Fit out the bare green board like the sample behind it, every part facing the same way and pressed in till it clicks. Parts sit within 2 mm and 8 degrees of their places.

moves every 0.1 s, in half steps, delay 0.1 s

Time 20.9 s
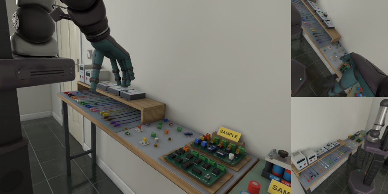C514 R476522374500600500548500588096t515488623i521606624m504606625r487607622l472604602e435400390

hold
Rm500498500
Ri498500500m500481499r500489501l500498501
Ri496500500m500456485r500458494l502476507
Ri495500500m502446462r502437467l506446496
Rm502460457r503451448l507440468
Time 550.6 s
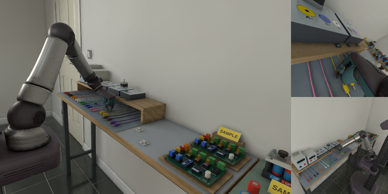C514 R449587515506600498598494483000t513537625i516555626m507544565r491541557l479540552e412486446

R422466583500488500500m500501498r499501499l500501499
R404480601500488500500
R402488603500488500500
R408494596500490500500
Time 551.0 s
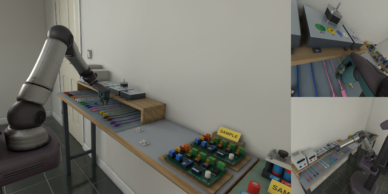C514 R437581528506600499599494489000t513537625i516555626m507545563r490542556l478541551e408489451

R420500583500492500500e476552562
R435504568
R451506553
R469510533
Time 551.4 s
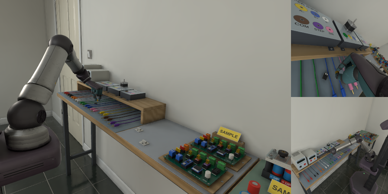C514 R422581544506600498600494494000t513537625i516555626m507545563r490542556l478541551e403498462

R482512516
R493510505
hold
hold
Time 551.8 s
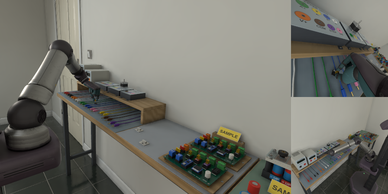C514 R418583549506600498600494494000t513537625i516555626m507545563r490542556l478541551e401502466

hold
hold
hold
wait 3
R502500500494508503500
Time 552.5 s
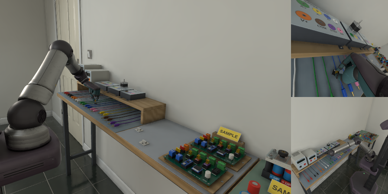C514 R418583549506600498600494495000t513537625i516555626m507545563r490542556l478541551e401502467

R502502502487516509500
R504504502485520511500
R504504502485520511500
R504502500487516507500
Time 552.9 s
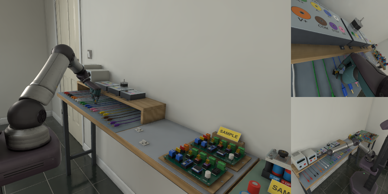C514 R418584550501600491599498486000t513537625i516555626m507545563r490542556l478541551e402507470

R502502500491512505500
R500502500
R500504498
R500504498
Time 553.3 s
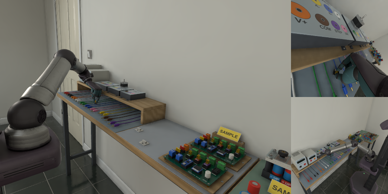C514 R418585550497599486598500479000t513537625i516555626m507545563r490542556l478541551e402512474

R500504498
hold
hold
hold
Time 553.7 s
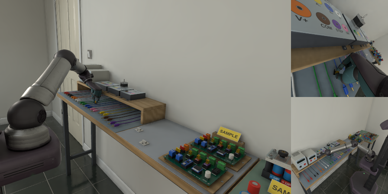C514 R419585550498599487598500479000t513537624i516555626m507545563r490542556l478541551e402513474

Rt502507498i501493498r500501500
Rt501500500i500499500r500500499
R500498496t500498500i500502500r500499500
Rt500496500i500503499r500499500
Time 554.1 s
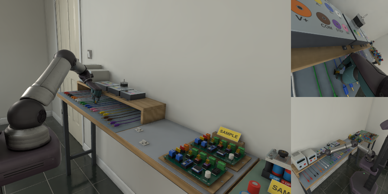C514 R419585550498599486598500480000t513536625i516556627m507545563r490542556l478541551e402513474

Rt500495500i499506499m500500502r500499502l500499501
Rt501496499m500497504r500499504l500498505
Rt502499500i499503500m500499507r500499507l500499504
Rt502501500m500500504
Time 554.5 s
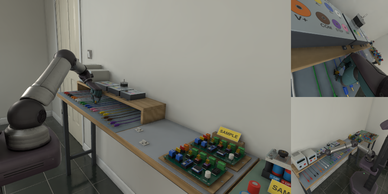C514 R419585550498599486598500479006t513531624i516562625m507543566r490540559l478540554e402513474

Rm500500503l501500502
Rm499500502r500500502
Rr500500502l500500502
Rm500500502r500500502l500500502
Rm500500502
Rm500500502l500500502
R500490498m500500502r500500501
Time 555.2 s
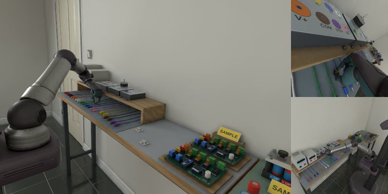C514 R419585550498599487598500479006t515532624i515562626m506543571r490540565l478539558e402513474

R500478498m500500502l501500501
R500472496504496498500t500505500i500495500m500501502
R499480494510488497500
R499490492517482496500t500505500i501494500
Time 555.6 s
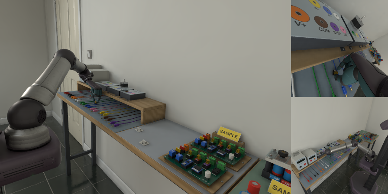C514 R419583550498599487598500480004t515533624i515561626m506543574r490540566l479540559e402512473

R499496490518480496500t500505500i501494500
R499498492517482496500t500505500i501494500
R499498494510486497500t500505500
R500498496506492499500t500504499i500495499m500500499
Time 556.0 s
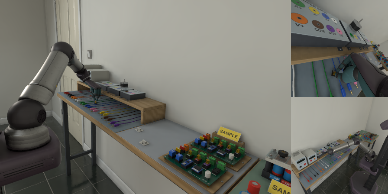C514 R419582550501600497600498491000t515539625i516554626m506544575r490540566l479540559e402503467

Rt501508497i502490497m500500498r500501498l500500498
Ri502491497m500500497r500500497
Rt501505498i501494498m500500497r500500497l500500497
Rt500505499i500496499m500500497r500500497
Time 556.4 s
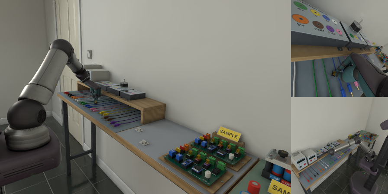C514 R419582549502600499600498494000t515541624i517551625m506544573r490540565l479540558e403501466

Rt500504499i499500500
Rt500505499i500499500m500500501r500501500l500500501
Rt501507498i501495498m500500501l500500501
Rt501506498m500500499r500501499l500500499
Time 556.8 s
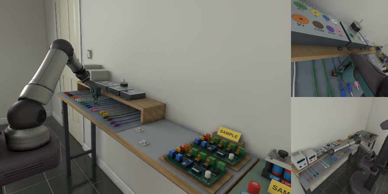C514 R419582549502600499600498494000t515540625i517552626m506544570r490540562l479540556e402501466

Rt501505498i501497499
Rt500502499i500502500m500500501r500500501l501500500
Rt500503499m500500503r500499503l500500502
Rt500504499i500501500l500500503
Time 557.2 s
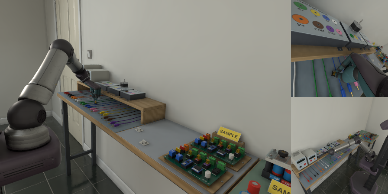C514 R419582549502600499600498494000t515539625i517550625m506544571r490541562l479540556e402501466

Rm500500502
Rr500500501
Ri500501500
Rt500503499
hold
Rm500500501
hold
R498500498
R496502498
R496504498
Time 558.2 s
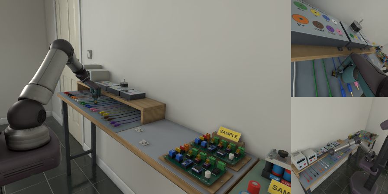C514 R419582549502600499600498494000t514539625i518550625m506544574r490540565l479540559e402501466

R496506498
R498508496
R498508496t500504499
R500508496t501508498i501496498m500500499
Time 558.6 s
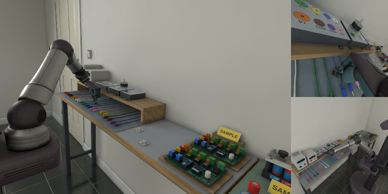C514 R418583549502600499600498494000t514539625i518550625m506544574r490540565l479540559e402502466

R498510498m500500497r500500498l500500498
R498510498500496500500r500500497
R498510498500488500500i500496499m500500497l500500498
R498510496500480500500t501509498m500500497r500501498l501500498
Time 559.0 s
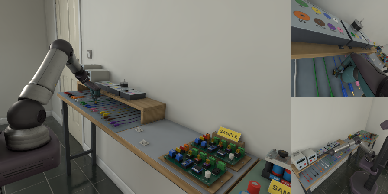C514 R418583549502600500600498495000t514539625i518549625m506544571r490540563l478540557e402502466

R498510496498474500500
R498510496498476500500t501509498e513490487
R500510496498484502500i500494498r499500499
hold
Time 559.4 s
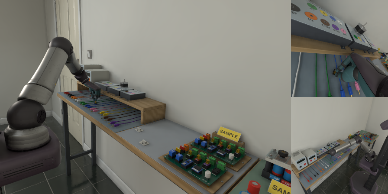C514 R418583549503600500600497509000t514540625i518550625m506544569r490541561l479540555e403499463

hold
hold
R498510496500500500500
hold
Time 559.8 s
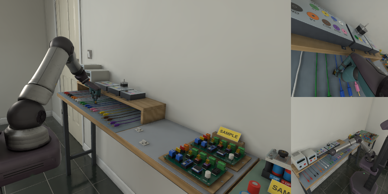C514 R418583550502600500599498511000t514540625i517550625m506544569r490541561l479540555e404499463

hold
hold
R500512496
R498514496498502500500
R498516496498504500500
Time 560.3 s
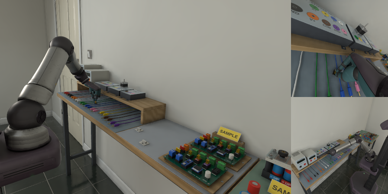C514 R418583550502600500599498511000t514540625i517550625m506544569r490541561l479540555e404498463

R498518496
R499520494
R499522494498502502500
R499524494
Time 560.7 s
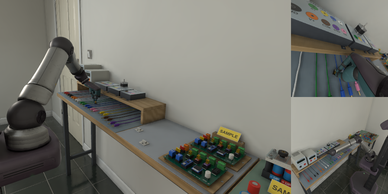C514 R418583549503600500600497509000t514540625i517550625m506544569r490541561l479540555e404499463

R498526496
hold
hold
R499526494
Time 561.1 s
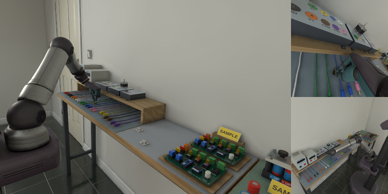C514 R418583550503600500600497508000t514540625i517550625m506544569r490541561l479540555e404499464

hold
hold
hold
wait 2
R498530496
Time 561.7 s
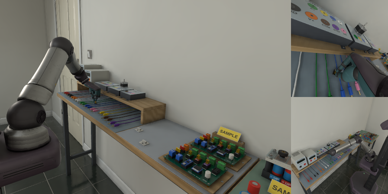C514 R418583549503600500600497508000t514540625i517550625m506544569r490541561l479540555e404499463

R498532496
R497538494
R497546494496500502500
R497550492
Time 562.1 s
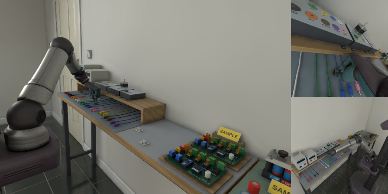C514 R418584550503600501600497508000t514539625i517550625m506544569r490541561l479540555e404499464

R497556492494500503500
hold
hold
R495544493
